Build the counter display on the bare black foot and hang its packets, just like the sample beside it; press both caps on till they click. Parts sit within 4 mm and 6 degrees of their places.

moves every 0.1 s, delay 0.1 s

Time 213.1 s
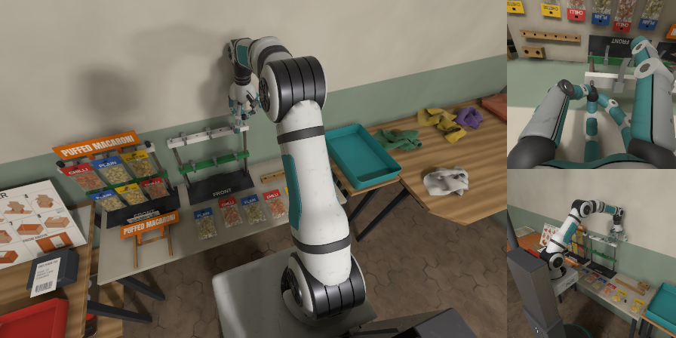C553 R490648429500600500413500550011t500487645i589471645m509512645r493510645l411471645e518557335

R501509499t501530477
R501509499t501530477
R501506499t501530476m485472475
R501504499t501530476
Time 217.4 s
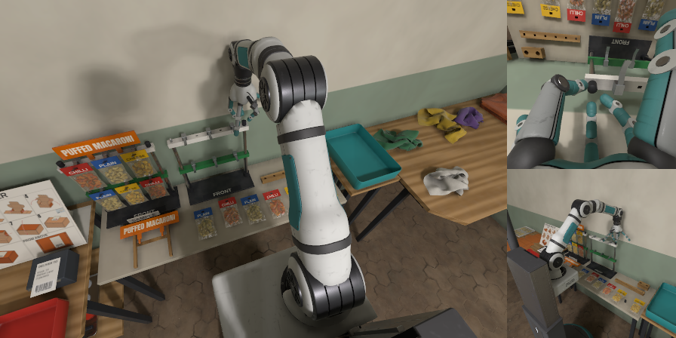C553 R490649429500600500413500550029t500478647i612464629m513518647r487518647l387464629e518557334

Rt500505500m497495500r503496500
Rt500505500m497495500r503496500
Rt500505500m496495500r503496500
Rt500505500m496495500r503496500
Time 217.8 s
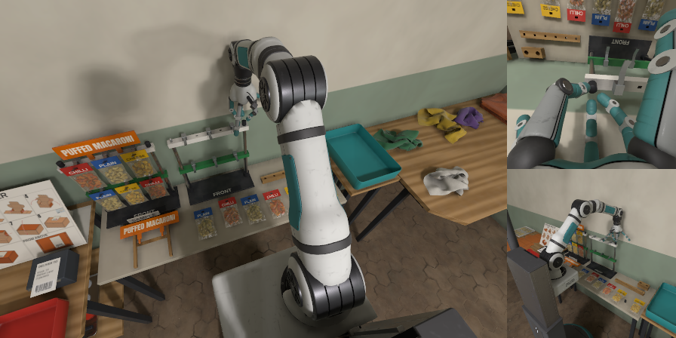C553 R490649429500600500413500550016t500485647i612464629m510513647r490513647l387464629e518557334

Rt500505500m496495499r503496500
Rt500505500m496495499r503496500
Rt500505500m496494501r503495500
Rt500505500m495494502r504495500
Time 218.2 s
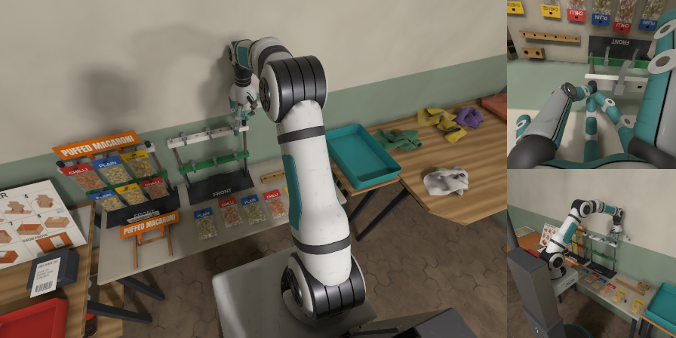C553 R490649429500600500413500550006t500490647i612464629m506508647r492510647l387464629e518557334

Rt500505500r506494501
Rt500512493i499500501m489488493r509490493l502500502
Rt500528478i498501502m479474479r518477478l505501504
Rt500521485i494502505m483480485r515483484l506502505
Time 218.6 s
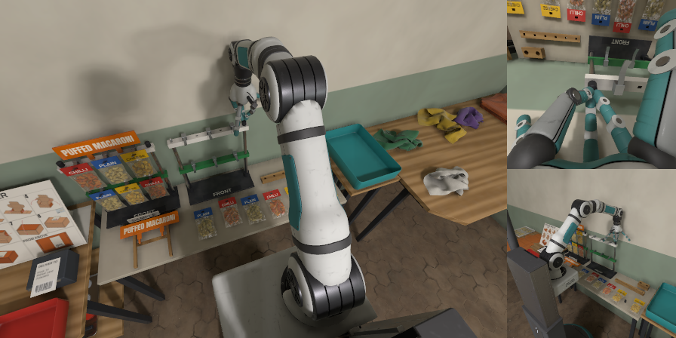C553 R490649429500600500413500550000t500494647i612464629m506505651r494506650l387464629e518557334

Rt500516489i494502505m485483488r513486488l506502505
Rt500509494i494502505m490490492r509492493l506502505
R501500499t500502498i494502505m494496497r505497497l506502505
R501504499t500501498i494502504m495497497r504498497l506502504
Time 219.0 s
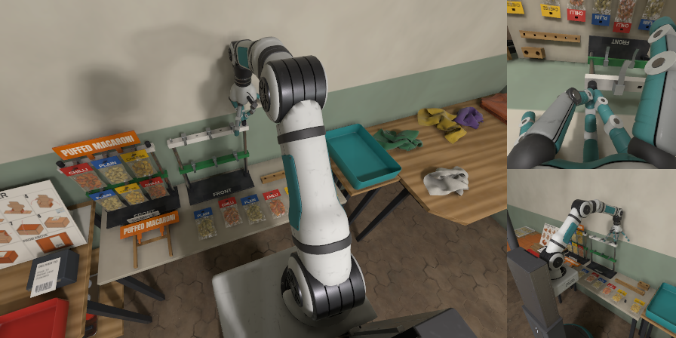C553 R490649429500600500413500550000t500496646i606466634m506504650r494505648l394465635e518557334

R501509499i494502504l506502504
R501511499i495501503
R502512498i498500502r505498498l501501501
R502515497t500505498i501499500m492494496r506496497l498499499
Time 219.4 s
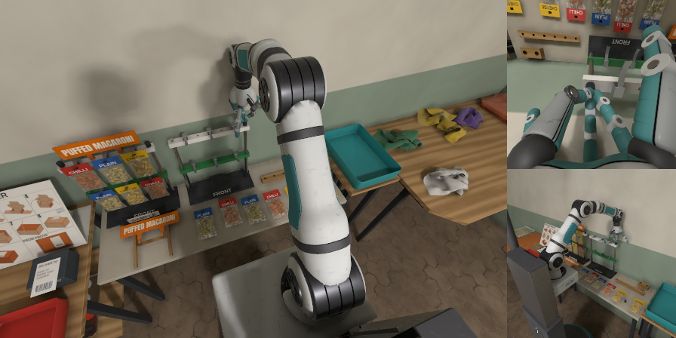C553 R490651429500600501413499550000t500494646i600468639m506504650r493505648l401468640e518558335

R502519497t500505498i505499497r506495497l495498497
R502523497i506498496l494498496
R502527497i505498496l495499496
R502528497t500505498i504499497m492493495l496499497
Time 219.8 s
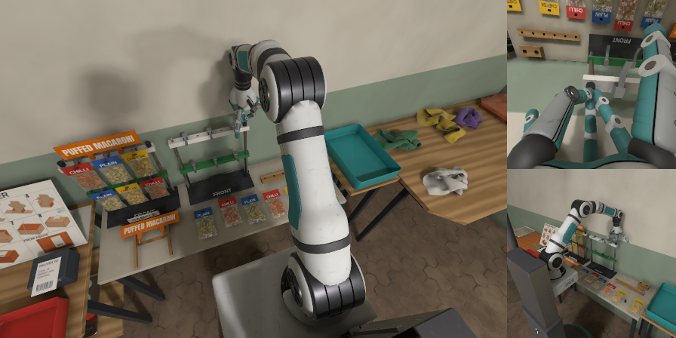C553 R490652430499600503413498550000t500494645i603467637m506504650r493506648l397466637e517558336

hold
hold
R502518499
R502508499t500506498i501499499r507494496l499499499
